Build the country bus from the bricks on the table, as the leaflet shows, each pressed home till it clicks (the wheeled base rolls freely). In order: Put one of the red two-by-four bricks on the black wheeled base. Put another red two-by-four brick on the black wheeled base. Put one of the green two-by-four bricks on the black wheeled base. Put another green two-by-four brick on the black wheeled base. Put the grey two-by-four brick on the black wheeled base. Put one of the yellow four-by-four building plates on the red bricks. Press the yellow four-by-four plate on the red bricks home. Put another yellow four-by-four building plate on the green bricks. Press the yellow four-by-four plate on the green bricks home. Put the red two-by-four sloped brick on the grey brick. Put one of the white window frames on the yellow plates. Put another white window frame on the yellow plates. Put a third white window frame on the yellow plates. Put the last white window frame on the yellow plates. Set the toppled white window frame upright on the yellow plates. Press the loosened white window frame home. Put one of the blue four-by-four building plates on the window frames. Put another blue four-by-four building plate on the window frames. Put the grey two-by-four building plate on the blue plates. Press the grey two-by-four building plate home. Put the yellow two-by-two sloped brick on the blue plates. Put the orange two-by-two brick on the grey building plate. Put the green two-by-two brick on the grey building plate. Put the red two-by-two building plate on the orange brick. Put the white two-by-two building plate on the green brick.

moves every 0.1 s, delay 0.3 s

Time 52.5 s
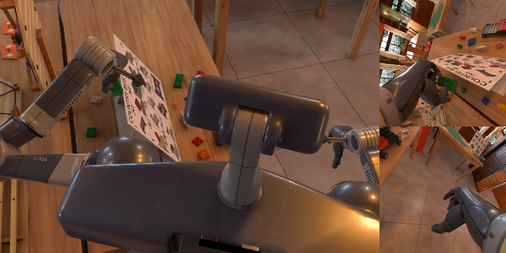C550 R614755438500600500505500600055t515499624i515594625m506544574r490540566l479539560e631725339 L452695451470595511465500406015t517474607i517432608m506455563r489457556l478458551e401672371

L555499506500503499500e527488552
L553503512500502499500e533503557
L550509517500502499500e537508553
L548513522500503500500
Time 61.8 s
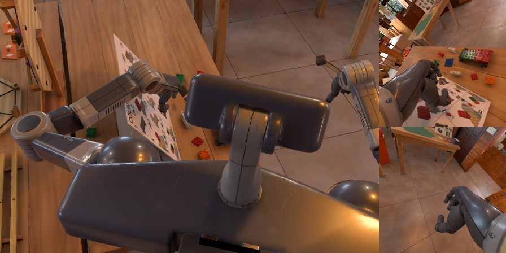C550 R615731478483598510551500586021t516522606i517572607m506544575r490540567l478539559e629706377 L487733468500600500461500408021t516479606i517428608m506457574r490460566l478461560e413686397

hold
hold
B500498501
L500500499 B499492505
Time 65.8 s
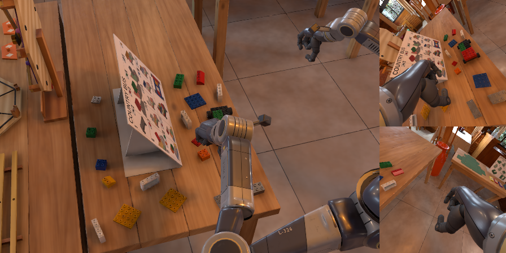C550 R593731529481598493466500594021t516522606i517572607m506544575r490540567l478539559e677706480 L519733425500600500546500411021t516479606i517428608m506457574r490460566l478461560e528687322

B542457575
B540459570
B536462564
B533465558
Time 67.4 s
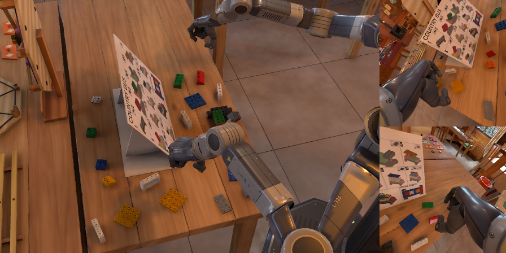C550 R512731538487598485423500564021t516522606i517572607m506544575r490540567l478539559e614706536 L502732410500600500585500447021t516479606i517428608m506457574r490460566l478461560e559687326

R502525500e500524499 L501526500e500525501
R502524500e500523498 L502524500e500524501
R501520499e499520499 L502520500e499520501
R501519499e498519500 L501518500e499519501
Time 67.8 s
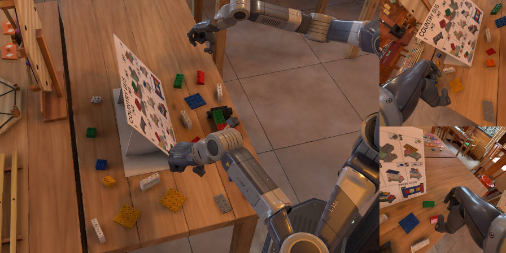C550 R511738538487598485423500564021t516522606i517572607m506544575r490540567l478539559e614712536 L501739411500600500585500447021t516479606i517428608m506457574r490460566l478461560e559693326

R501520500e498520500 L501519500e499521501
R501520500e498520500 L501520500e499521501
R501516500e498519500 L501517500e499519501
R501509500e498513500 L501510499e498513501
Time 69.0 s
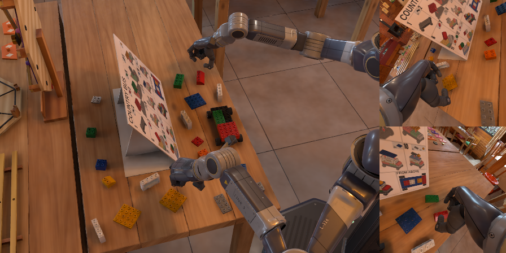C550 R511755538487598485423500564021t516522606i517572607m506544575r490540567l478539559e614730536 L501756411500600500585500447021t516479606i517428608m506457574r490460566l478461560e559710326

R473510507498507502500
R468516509498508503500
R468525509498509503500
R475531507498510503500
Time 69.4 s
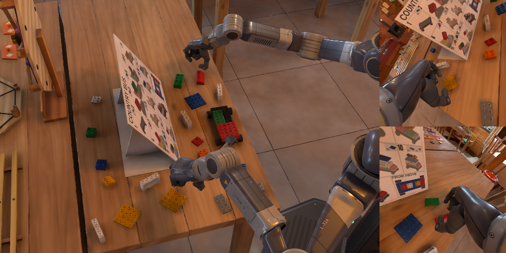C550 R505757540485597483427500568021t516522606i517572607m506544575r490540567l478539559e610729535 L501756411500600500585500447021t516479606i517428608m506457574r490460566l478461560e559710326

R485533504498509504500
R494530502498508504500
R500522501499506502500e499506495
R502514500500503501500e499503498
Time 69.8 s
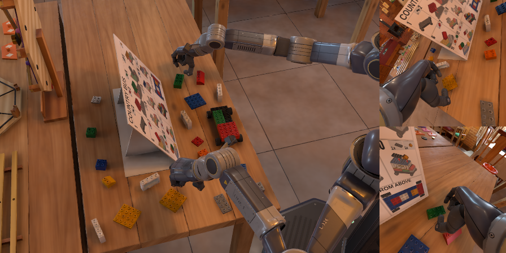C550 R493769543479596482437500577021t516522606i517572607m506544575r490540567l478539559e600727527 L501757411500600500585500447021t516479606i517428608m506457574r490460566l478461560e559710326

hold
R501501500
hold
hold
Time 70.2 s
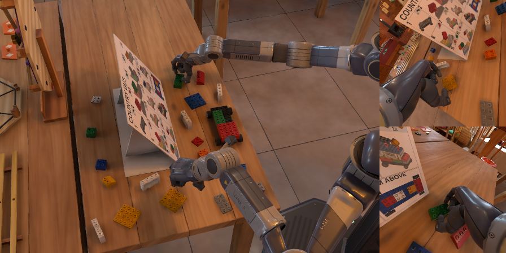C550 R492777544475595482442500582021t516522606i517572607m506544575r490540567l478539559e599730525 L501756411500600500585500447021t516479606i517428608m506457574r490460566l478461560e559711326

R500502499
R499505498499500501500
R499506498
R500505499
hold
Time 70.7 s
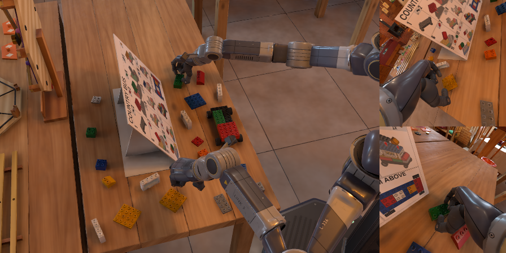C550 R491778544475595483442500582021t516522606i517572607m506544575r490540567l478539559e599731524 L501756411500600500585500447021t516479606i517428608m506457574r490460566l478461560e559711326

R502501500
Ri500500501
hold
Rt501503501i500496501
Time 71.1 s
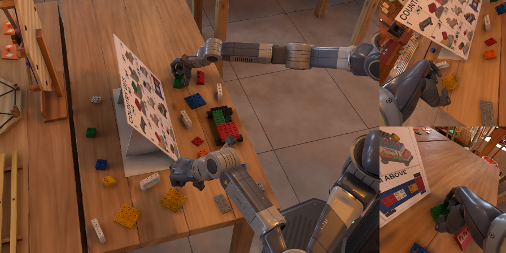C550 R491779543474595482442500582021t516522606i517572607m506544575r490540567l478539559e598731523 L501756410500600500585500447021t516479606i517428608m506457574r490460566l478461560e559711326

Rt501504501i501493501
Rt501504500i501495500
Ri500499500
Rt500499499i500498499r500500499
Rt500502499i501495498m500500498r500500498l501500499
Rm500500497r500500497l501501498
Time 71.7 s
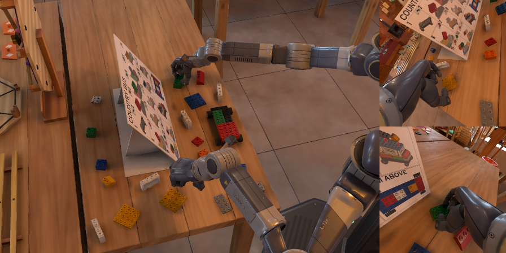C550 R491779543474595482442500582016t517525606i517568608m506544575r490540567l478539559e599731524 L501756411500600500585500447021t516479606i517428608m506457574r490460566l478461560e559711326

Rm500500497
Rt499503499m500500497r500501498l500501498
Ri500494498m500500497r500501498l500500498
Rt499504499i500493498m500500497r500501498l500500498
R501498500
R502493500t500505498i501492497m500500498r500501498l500501498
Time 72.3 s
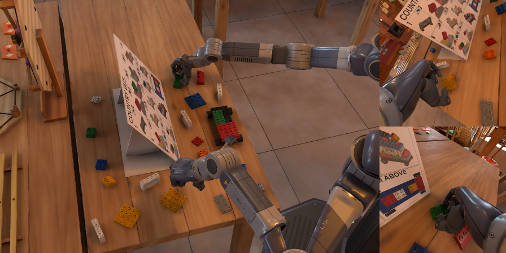C550 R491779543474595482442500582016t518525606i518568608m506544571r490540563l479540557e599731524 L501756411500600500585500447021t516479606i517428608m506457574r490460566l478461560e559711326

R502485499t501507497i502490496m500500498r500500497
R503477498500499500500t501506497i502492497m500500497l500501498
R509470490500496500500t500505498i501493498m500500497r499501497l500501498
R517466481500494500500l500501498e514500513
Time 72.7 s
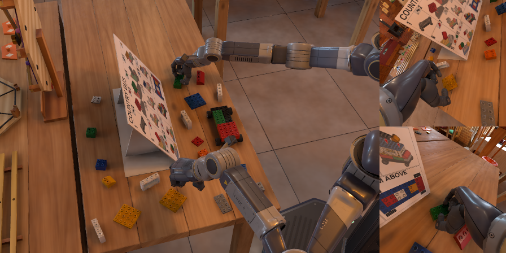C550 R491778543475595482442500582016t517525607i517567608m506544568r490541561l479541554e599731524 L501757411500600500585500447021t516479606i517428608m506457574r490460566l478461560e559711326

R525470473500494500500i501492497m500501498r500501498e519505514
R531475466500493500500t500507497i501491496r500501498l500500499e520509511
R534480462500493499500t500508497i502490496e519511507
R534483461500493499500t500510496i502489495e517511505
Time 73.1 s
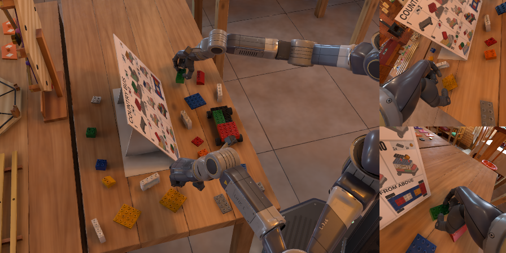C550 R494767539475595481438500579016t517525607i517567608m507544565r490542558l478542552e602730528 L501756411500600500585500447021t516479606i517428608m506457574r490460566l478461560e559711326

R534487460499492499500t500511496i502488495e516511503
R535490459499492499500t500512495i502487494e515511501
R536492459500493499500t501512495e513511499
R536494459500493499500m500500499e511511498
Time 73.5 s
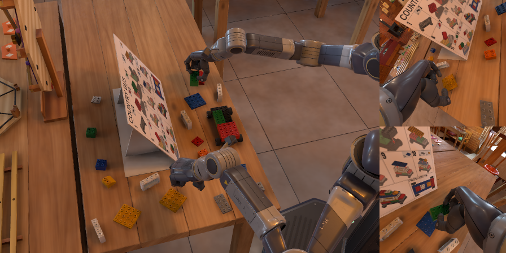C550 R508757523477595479431499572016t517525607i517567608m506545563r490543556l478542551e611735532 L501756411500600500585500447021t516479606i517428608m506457574r490460566l478461560e559711326

R535498459499493499500e511512497
R534504460499492499500e511513495
R530513465500492500500e514516493
R523520474500493500500e516517492
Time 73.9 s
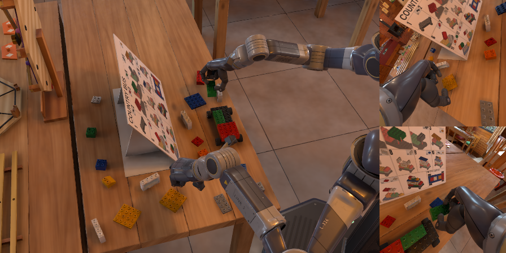C550 R523753505479595477424499565016t517525607i517567608m507545563r490543556l478542551e618740532 L501756411500600500585500447021t516479606i517428608m506457574r490460566l478461560e559711326

R513521485499495499500t500510495i502489495e514514493
R506517494t500507497i502492497e510509495
R502510499500499500500t500505497i501493497
hold
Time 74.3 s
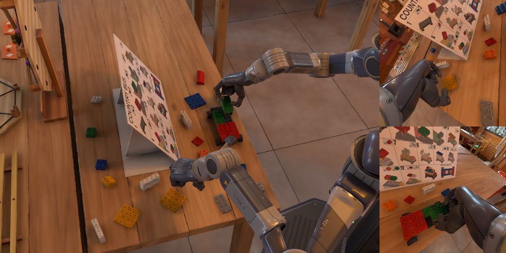C550 R535758491482595475417499556016t517525607i517567608m507545562r490543556l478542551e624747529 L501756410500600500585500447021t516479606i517428608m506457574r490460566l478461560e559711326

R501500500
hold
hold
R501502501499499501500
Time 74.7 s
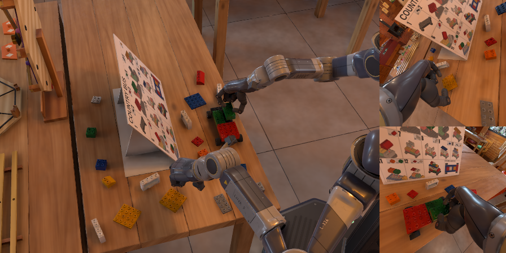C550 R536763489483595474416499554016t517525607i517567608m507545562r490543556l478542551e627750527 L501756411500600500585500447021t516479606i517428608m506457574r490460566l478461560e559711326

R501505502499498502500
R501511502499498502500
R501515500
R501512499
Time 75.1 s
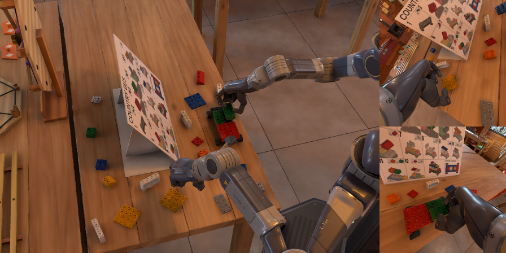C550 R536764490482595473415499553016t517525607i517567608m507545562r490543556l478542551e629751527 L501756411500600500585500447021t516479606i517428608m506457574r490460566l478461560e559711326

R500507499
R500503499
R500501499
R500502499
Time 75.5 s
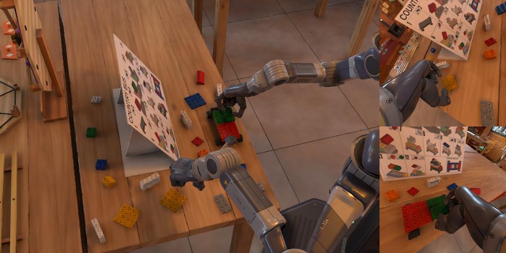C550 R536769489481594473415498552016t517525607i517567608m507545562r490543556l478542551e632753525 L501756411500600500585500447021t516479606i517428608m506457574r490460566l478461560e559711326

R501504500
R502507500501500502500
R502511500502500503500t499506497i501492497
R501515500502500502500t499507498i502490497e508506496
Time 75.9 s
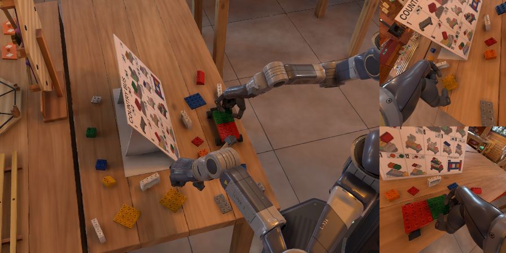C550 R536770489481594473415498552016t518525607i517567608m507545562r490543556l478542551e632754525 L501756411500600500585500447021t516479606i517428608m506457574r490460566l478461560e559711326

R500516499t499508498i502489497e506504497
R500515500499500496500t500509498i502487496e499500500
R499514500496500492500t500510498i502486495
R500509500497500494500t500511498
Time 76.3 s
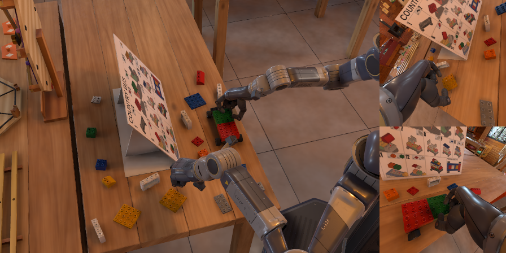C550 R536771489477594475415493552016t518525605i517568608m507545562r490543556l478542551e635756523 L502756410500600500585500447021t516479606i517428608m506457574r490460566l478461560e559711326

R501504499500500498500
R501504499t500512496
R501504498
hold
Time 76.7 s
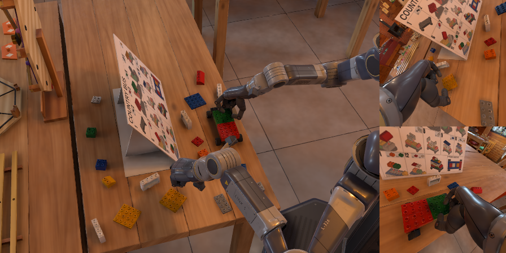C550 R536771489481594473415498552016t518525606i518567607m507545562r490543556l478542551e633754525 L502757410500600500585500447021t516479606i517428608m506457574r490460566l478461560e559711326

hold
hold
R501509500
R500513500499500498500
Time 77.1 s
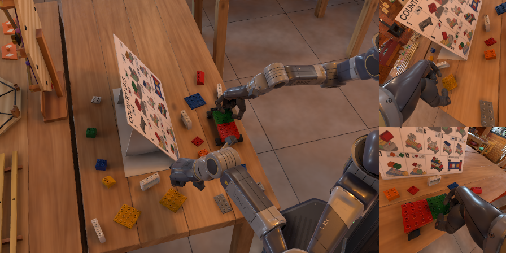C550 R536771489481594473415498552016t518525607i518567608m507545562r490543556l478542551e633754525 L501756411500600500585500447021t516479606i517428608m506457574r490460566l478461560e559711326

R500518499
R501521499
R500522499
R500520498
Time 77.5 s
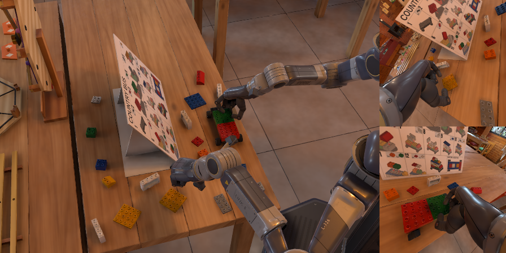C550 R536771489480594473415497552016t518525606i518567607m507545562r490543556l478542551e633754524 L502756410500600500585500447021t516479606i517428608m506457574r490460566l478461560e559711326

R500513498
R500507498
R500506499499500497500
R501506499
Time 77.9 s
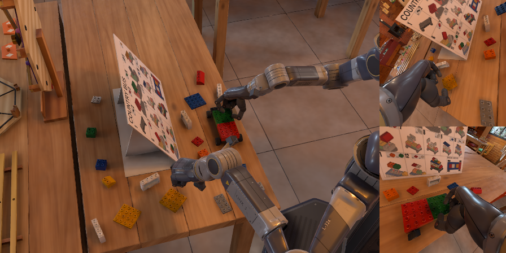C550 R536772489480594473415497552016t518525605i518568607m507545562r490543556l478542551e634755524 L502756410500600500585500447021t516479606i517428608m506457574r490460566l478461560e559711326

hold
hold
hold
hold
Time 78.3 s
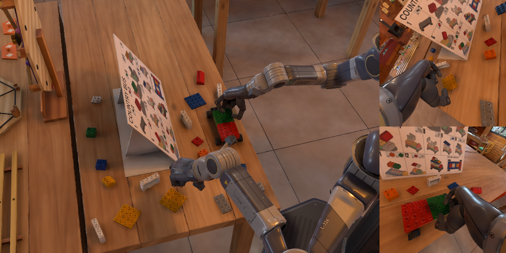C550 R536771489481594473415498552016t518525606i518567608m507545562r490543556l478542551e633755524 L501756411500600500585500447021t516479606i517428608m506457574r490460566l478461560e559711326

R500503499t500511496i502488495e498497503
R500500499t500505498i501494498
R500499500t500499500i500501500
R501499500t500498500i500502500
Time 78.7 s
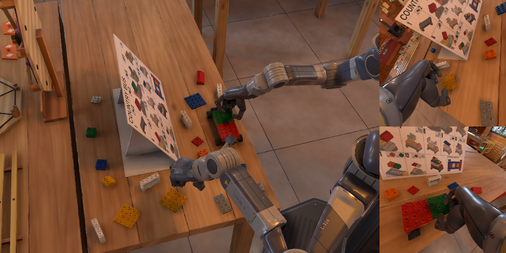C550 R536771489481594473415498552016t518525607i518567608m507545562r490543556l478542551e633755524 L501756410500600500585500447021t516479606i517428608m506457574r490460566l478461560e559711326

R501497499500500500500t500496500i500504500
R501493500t500497500
R501488500t499498500i499503500m500499504r500499502l500499501
R501484500i499502500m500498507r500498506l501498505
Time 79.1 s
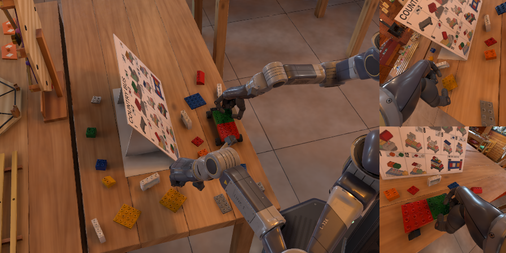C550 R536771489482594472415499552018t518524607i518568608m507545562r490543556l478542551e632754525 L501756411500600500585500447021t516479606i517428608m506457574r490460566l478461560e559711326

R501482500m500498508r500499505l500499503
R501482500m500500506r500499503l501498503
R501488500m500501505r500500502l501498503
Rr500500502
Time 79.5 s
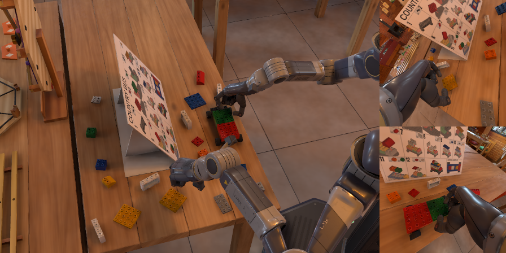C550 R536765489482594473415499552022t517521607i517572608m507543568r490541560l478540554e630752526 L501756410500600500585500447021t516479606i517428608m506457574r490460566l478461560e559710326

Rr500500502
Rr500500502l500500501
Rr500500502
Rr500500502l500501501
hold
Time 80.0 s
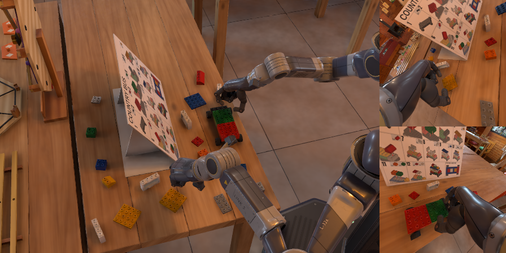C550 R536761489482594473415499552022t517521607i517572608m507544574r490541564l479538558e627750527 L501756411500600500585500447021t516479606i517428608m506457574r490460566l478461560e559710326

R501501501r500499501l500501501
hold
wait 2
Rt500500501i500501502
Rt500495508i498508510
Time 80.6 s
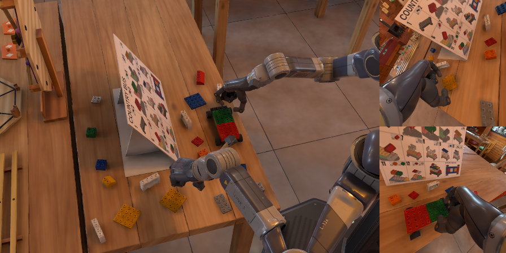C550 R536762489482595473415499552022t517521607i517573608m507544574r490540566l478539559e628750527 L501756411500600500585500447021t516479606i517428608m506457574r490460566l478461560e559710326

Rt501484515i498520516
Rt502474515i499526513
Rt499473507i501520505
Rt499484501i501510500
Rt497494499i500505499
Rt498498499
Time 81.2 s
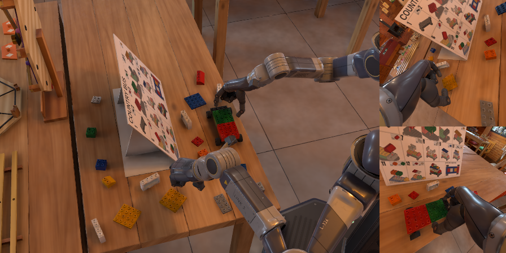C550 R536762489482594473415499552056t518500624i515598625m507544574r490540566l478539559e628750527 L501756411500600500585500447021t516479606i517428608m506457574r490460566l478461560e559710326

Rt499498500
hold
R502496497500499500500t500511502i500492502 L497498499t499508504i499492503
R503489493501498500500t500510502i500489502e491492505 L490494497500499500500t499513511i498484515
R504486483502494499500t500508501i500493501 L479494493500498500500t499515517i498484517
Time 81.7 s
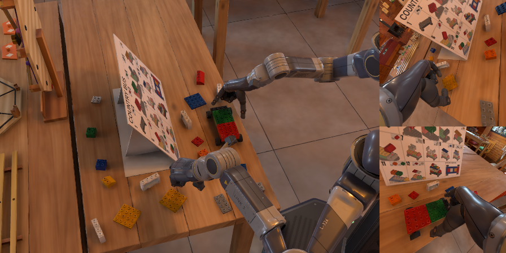C550 R536762489482594473415499552072t515488623i515606624m507544574r490540566l478539559e628750527 L501756411500600500585500447021t516479606i517428608m506457574r490460566l478461560e559711326

R507489469504489498500t500501500i500499500 L469496491500498500500t500511513i500491511
R510493458505486497500t500506501i500495501m500500499r500500499 L462502488500498500500t501505506
R512496453505484498500t500501500i500498500m500500501r500501500e474489495 L458509487500498501500e489502512
R513498450505484498500t500506501i500494501m499500500r500500499 L457515486500497501500t499501500e488504514
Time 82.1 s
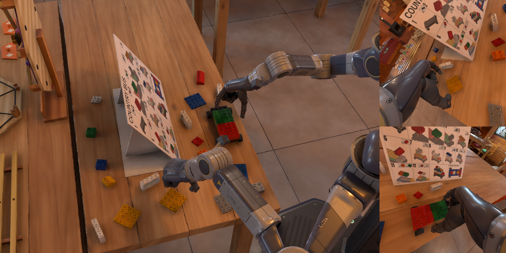C550 R537758484485595474411499546057t515498625i515596626m507544574r490540566l478539559e624747529 L494755408501600500586499449045t515493621i514410624m506457574r490460566l478461560e558710327

R513500450506484498500t500513501i500488501m500500497r500500497l501500497 L457518487500497501500t500501500e487507517
R512501449506484499500t500499499i500502499m500499500r500500501l501500500 L458521488500498501500t499501500e486509520
R513503449506484499500t500501500i500499500m500499500r500500501 L459523488500498501500
R513504450505484499500t500492499i500508499m500500502r500500502l500500502 L464524489500497501500
